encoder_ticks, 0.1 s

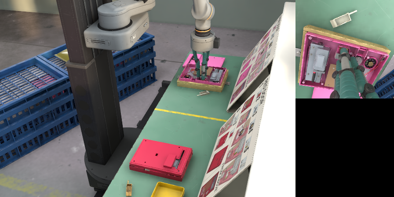R joints -56 75 43 123 -4 16 8, 444 33 803, 0 0 -100, -50 -87 0, 18. Torso joints 753. Base. Camera 783 -1323 1650, -34 75 -57, 93 36 -7
1406,2898,2537,3447,2003,2232,2134,18,753,0,0,2048

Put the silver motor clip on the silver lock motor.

1406,2897,2534,3448,2002,2234,2133,31,753,0,0,2048
